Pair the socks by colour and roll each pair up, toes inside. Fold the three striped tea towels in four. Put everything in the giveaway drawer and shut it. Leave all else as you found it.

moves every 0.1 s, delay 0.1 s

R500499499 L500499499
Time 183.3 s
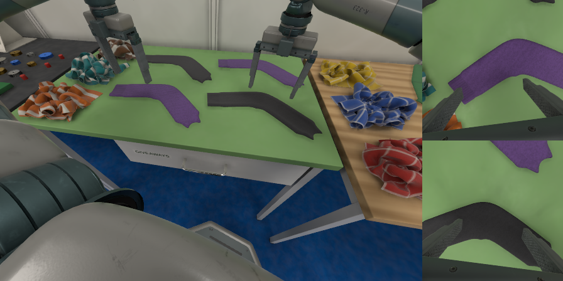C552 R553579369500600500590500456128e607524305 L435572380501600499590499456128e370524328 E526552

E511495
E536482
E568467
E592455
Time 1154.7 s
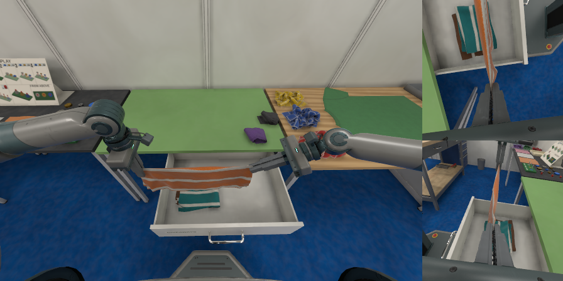C548 R538621329415553498497500600003e660561282 L439627326500600500503500400003e358569301 E500548

B523522500
B531530500
B538536501
B542541501
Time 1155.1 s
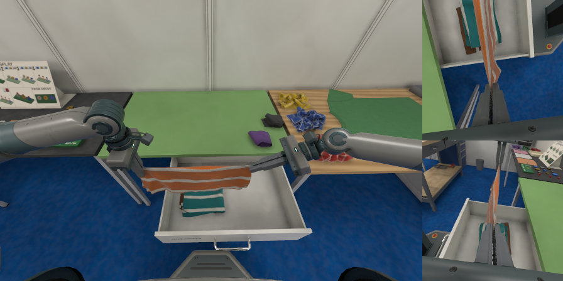C548 R537621329415553498497500600003e659561283 L438627327499600500503500400003e358569302 E500548

B545544500
B546545500
B545544500
B543542501
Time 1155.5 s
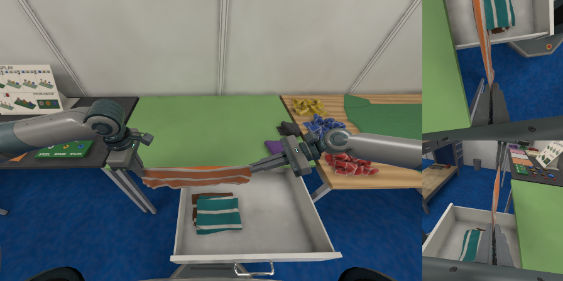C548 R538621329415553498497500600003e658561284 L439627326500600500503500400003e357569303 E500548

B539538501
B534532501
B527525500
B518518500
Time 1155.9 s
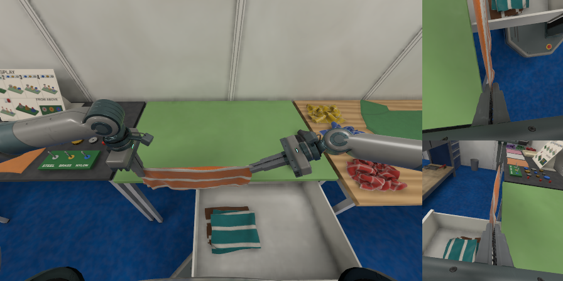C548 R538621328416553497497501600003e661561282 L440628325500600500503500400003e359569301 E500548

B509509500
hold
hold
hold
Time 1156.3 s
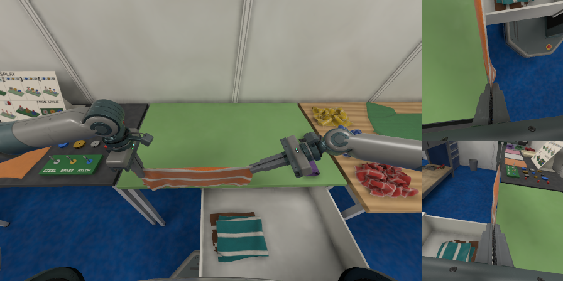C548 R538621328415553497497500600003e661561281 L439627325500600500503500400003e359569300 E500548

hold
hold
hold
hold
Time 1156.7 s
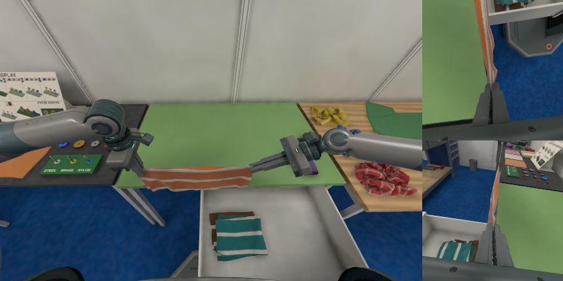C548 R538621329415553497497500600003e661561282 L439627326500600500503500400003e359569301 E500548

hold
hold
hold
hold
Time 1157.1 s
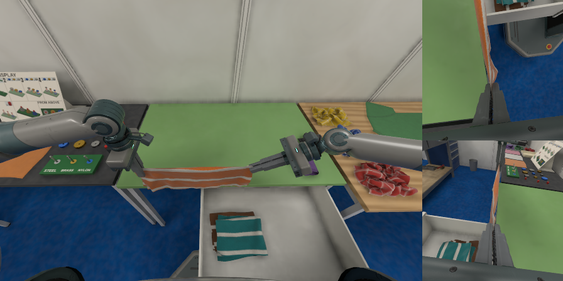C548 R538621329415553498497500600003e661561282 L439627326500600500503500400003e359569301 E500548

hold
hold
hold
hold
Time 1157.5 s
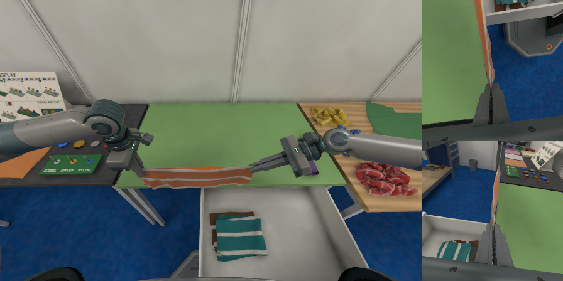C548 R538621329415553497497500600003e661561282 L439627326500600500503500400003e359569301 E500548

hold
hold
hold
hold
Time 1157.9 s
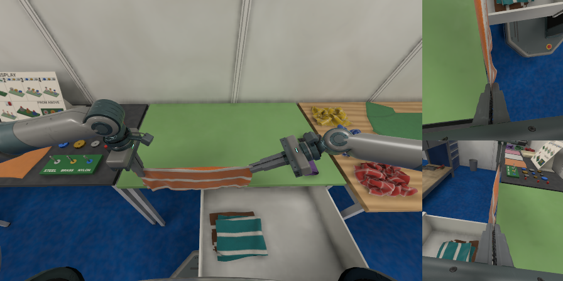C548 R538621329415553497497500600003e661561282 L439627326500600500503500400003e359569301 E500548

hold
hold
hold
hold
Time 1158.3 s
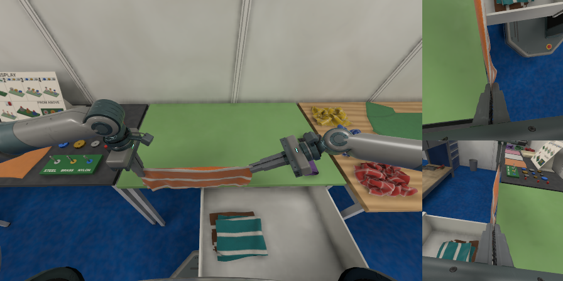C548 R538621329415553497497500600003e661561282 L439627326500600500503500400003e359569301 E500548

hold
hold
hold
hold
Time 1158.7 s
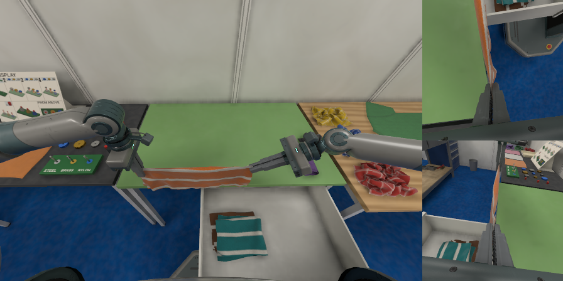C548 R538621329415553497497500600003e661561282 L439627326500600500503500400003e359569301 E500548

hold
R499507494 L499507494
R499515489 L499514490
R499520487 L499520489
R499522488500501500500 L499521490500501499500
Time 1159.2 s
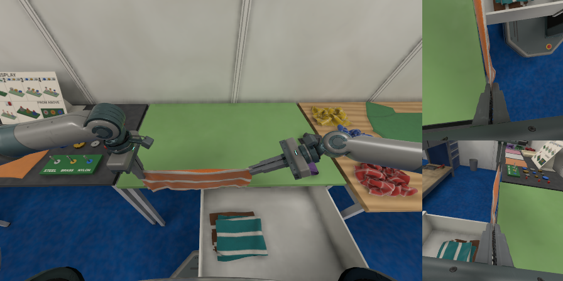C548 R538625326415553497497500600003e661563281 L439631324500600500503500400003e358571300 E500548

R499522493 L499522494
R500522496499501500500 L499522497
R500521500 L499522500499500500500
R500521501498500500500 L499521501498500500500
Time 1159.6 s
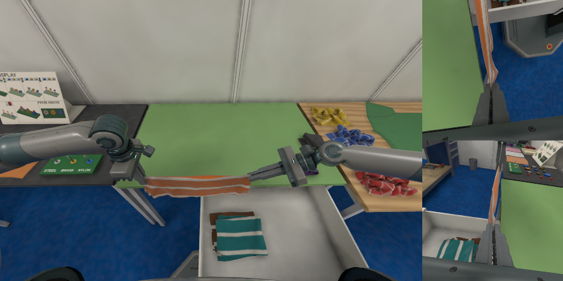C548 R538632325415553498498501600003e660566281 L439638323500600499502499400003e358575298 E500548

R500519502 L500519502498500500500
R500516504498500499500 L500516502498500500500
R500512506496500499500e494504512 L500512505497500500500
R500508510495500499500 L500509508496500500500
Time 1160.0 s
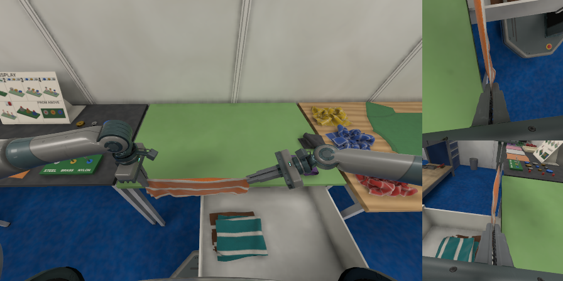C548 R538638326415553496498504600003e659569283 L439644324500600496502496400003e359578298 E500548

R500506515494500498500 L499506514494500500500
R500505519494500498500 L499505518494500500500
R499504523494500498500 L499504522494500500500
R499503526494500498500 L499503525494500500500
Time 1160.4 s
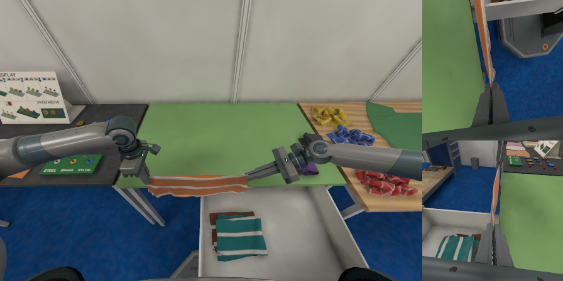C548 R538640332416554492498510599003e656570289 L439646329500599490502490401003e361578301 E500548

R499503527494500498500 L499503526494500500500
R500504528494500498500e485502524 L499504526494499500500
R500506527494500498500e483503525 L500506525494500500500
R500507526493500497500e482502526 L499507523494500500500
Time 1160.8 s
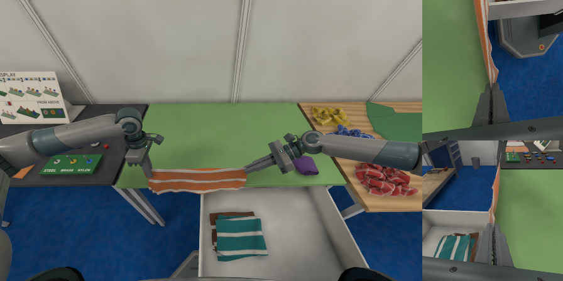C548 R537641341417555488498517598003e651571296 L439647337500598482502482402003e365579305 E500548

R500509525493500497500e480506526 L499508523493500500500
R500510525493500497500e479507526 L499509523493500500500
R500511526493500497500e478507526 L500510523493500500500
R500512526492500496500e476507527 L499510522493500500500
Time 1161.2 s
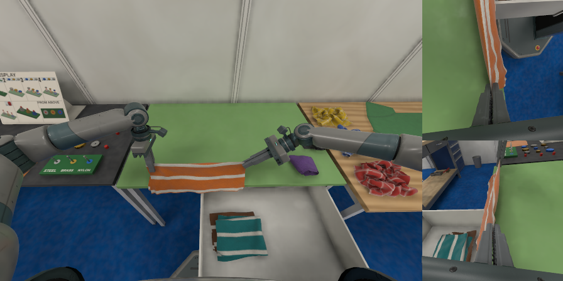C548 R537645349419556483498525597003e645573303 L438651345501597474502474403003e371580310 E500548

R500512525492499496500e475507527 L499510522493500500500
R499512525493499496500e474507527 L499510522493500500500
R499512524494499497500e474508525 L500510521493500500500
R500512525495499497500e473507525 L499509521494500500500
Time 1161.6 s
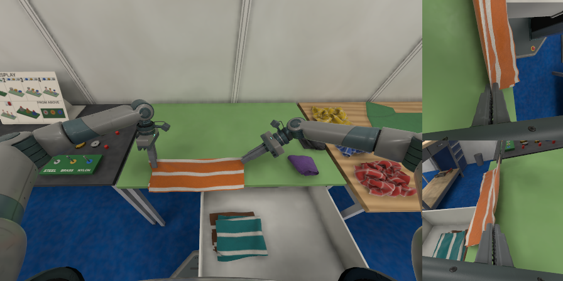C548 R537649357422558478498533594003e638575311 L438654352501594466502466406003e377582315 E500548

R500512524495499497500 L499509521494500500500
R500512524495499496500 L499509521495500500500
R500512523495499496500 L500509520495500500500
R500511523496499496500 L499508519495500501500
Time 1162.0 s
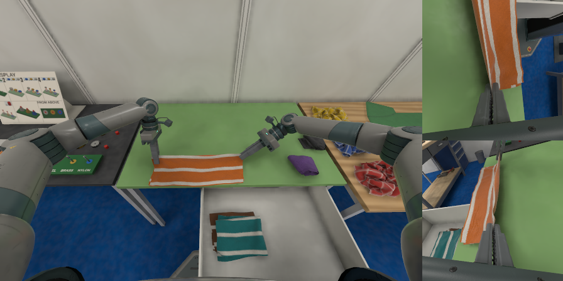C548 R537653364424559474498538592003e632576316 L438657358501592461502461408003e382583319 E500548

R500510521496499497500 L499507518495500501500
R500509519496499497500e471515516 L499506517495500501500
R500508518496499497500 L500505515496500500500
R499508516497499497500 L500505513497500500500
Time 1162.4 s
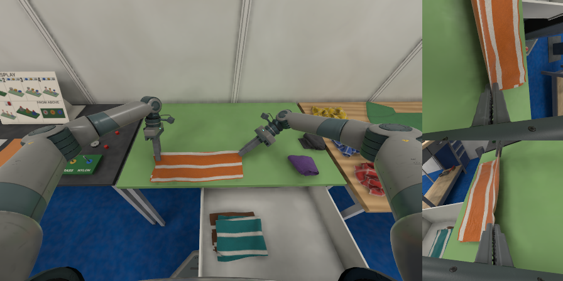C548 R537657372426560469498543590003e621581323 L438660365501589455502455411003e392584324 E500548

R500507515 L500504512498500500500
R500506514499499497500 L499504511498500500500
R500505513499499497500 L499503511498500500500
R500505512 L500503510498500500500
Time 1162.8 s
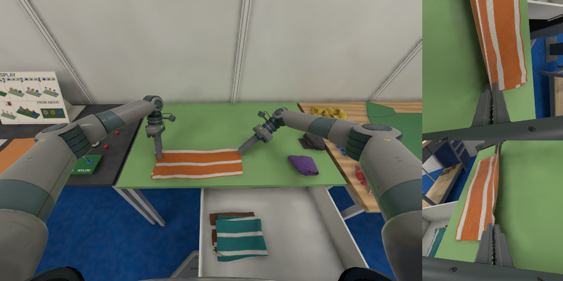C548 R537659377428561467498545589003e614583326 L438661369502588452502452412003e397585327 E500548

R500504511498499498500 L499503509498500500500
R500503510498499498500 L500502507
hold
hold
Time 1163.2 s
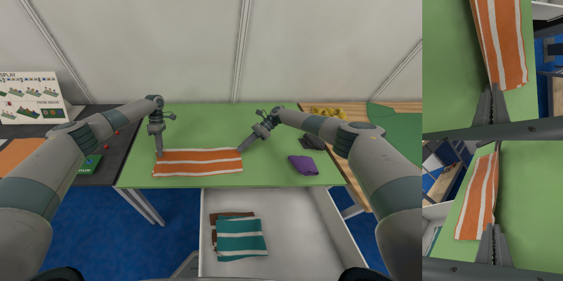C548 R537661381430562465498547588003e608584329 L438662372502587451502451413003e401585329 E500548

hold
R500499499 L500499499
hold
L500499499499500500500
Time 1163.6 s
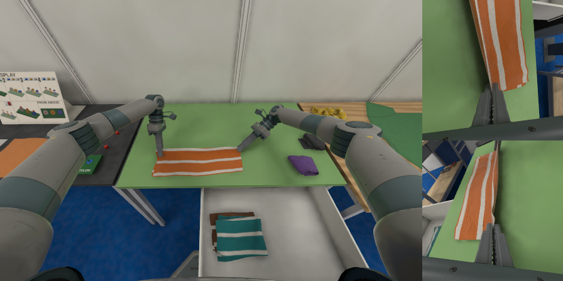C548 R537661381430562465498547588003e607584329 L438662372502587451502451413003e402585329 E500548

hold
hold
hold
R500499497500500500510 L499498496500500500510
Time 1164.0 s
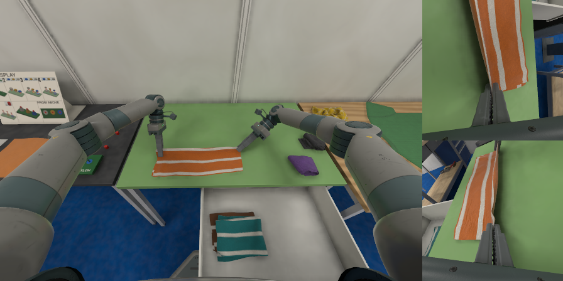C548 R537661381430562465498547588003e607584329 L438662372502587450502450413003e402585329 E500548

R500499495500500500514 L499497494500500500517
R500498495 L499496493
R499497495500500500509 L500496494500500500510
R500496496 L500496495
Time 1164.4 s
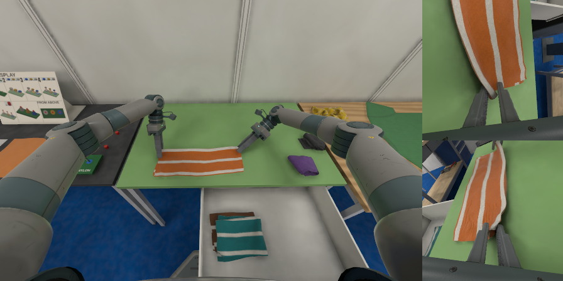C548 R537661380430562465498547588026e609584329 L438662371501587450502450413030e400585329 E500548

L500495497
R503497499502499499500 L499495501502500500500
R505497501503499498500 L498495505503500500500
R510496504504498497500 L496495510504500500500
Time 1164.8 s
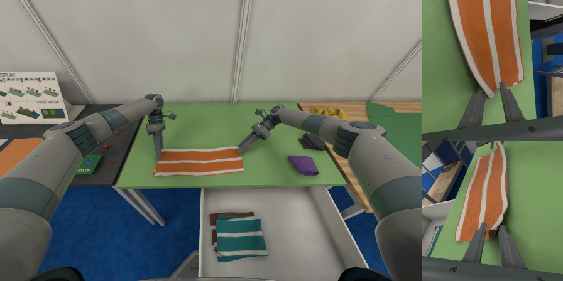C548 R537660380430563465498546589026e609583328 L438661371501587451502451413030e400585328 E500548

R514496506505498496503 L495496514505500501503
R516496508505498496500 L494495517505500501500
R517496508505498496500 L494495518505500501500
R515495507505499497500e500491504 L495494515505500500500
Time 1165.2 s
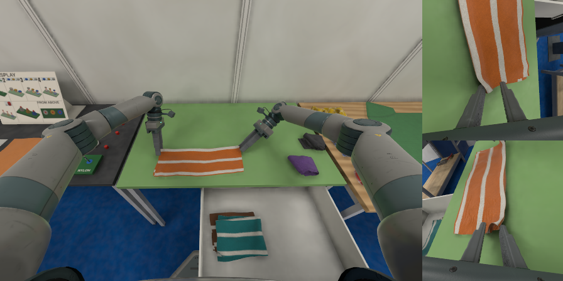C548 R542659383434568468498541591029e611580329 L436660376501590455502455411033e400583329 E500548

R512494505505499496505 L496493512505501500504e502491504
R508492503506500494500 L497491508507503499500
R505489501506501491503 L499488506510505499503
R503485499507502488500 L500485504512506498500
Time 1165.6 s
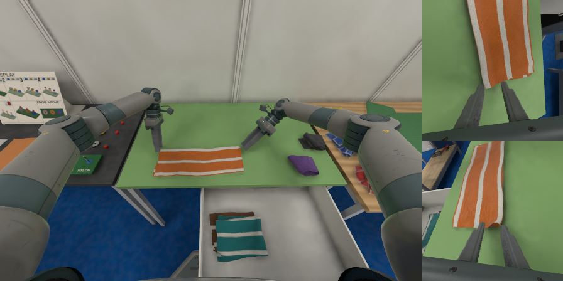C548 R545657384438573472500536593037e614575328 L435657380500592462500462408040e397580329 E500548

R502480498507503487504 L503482504513507498500
R503476497507504487500 L503478503513507498500
R503472496507504487504 L505475503512508498505
R503469495507503487500e510460499 L506472503512508498500
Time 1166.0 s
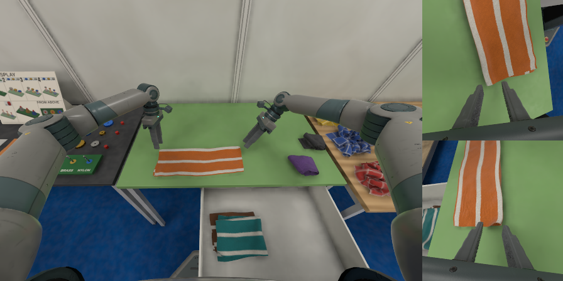C548 R546650384449583480508528596045e620564327 L436651381499597475492475403045e390576326 E500548

R502468494507503488500 L507471503512507498500
R501475494505502491500 L506478501509505498500
hold
L502495499
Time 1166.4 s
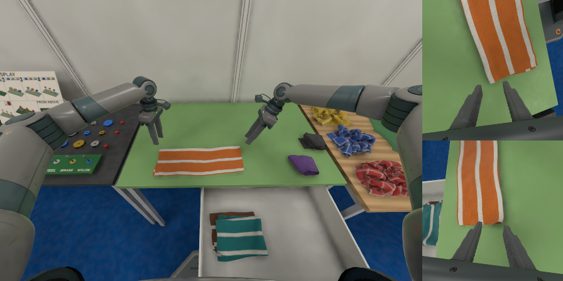C548 R547642383458590487513521597045e623553327 L437643382500599486485486402045e385573324 E500548

hold
hold
hold
R497499493499506497503 L505499498501506500503
